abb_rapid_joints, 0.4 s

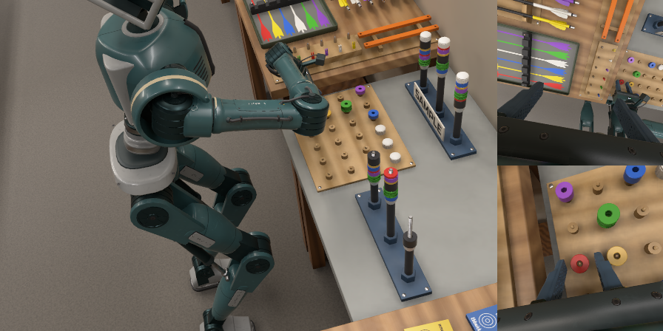R joints 73 6 -98 97 -136 85 98, 442 61 816, 47 1 -88, 0 -100 -2, 44. L joints 136 38 -123 69 -57 102 -156, 507 303 1176, 0 0 -100, 0 -100 0, 110. Torso joints 362. Base. Camera 139 -1327 2049, 3 70 -72, 97 -20 -16
T_ROB_R: MoveAbsJ [73.3,5.5,-98.5,97.3,-136.2,84.6,97.7], vmax, fine, tool0;
T_ROB_R: g_MoveTo 44.1;
T_ROB_L: MoveAbsJ [136.3,37.9,-122.9,69.0,-57.0,101.6,-155.9], vmax, fine, tool0;
T_ROB_L: g_MoveTo 110.0;
Set_torso [361.6];
Set_base [0.0,0.0,0.0];

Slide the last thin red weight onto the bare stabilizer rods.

T_ROB_R: MoveAbsJ [72.9,5.5,-98.7,97.0,-136.6,84.3,97.8], vmax, fine, tool0;
T_ROB_R: g_MoveTo 16.1;
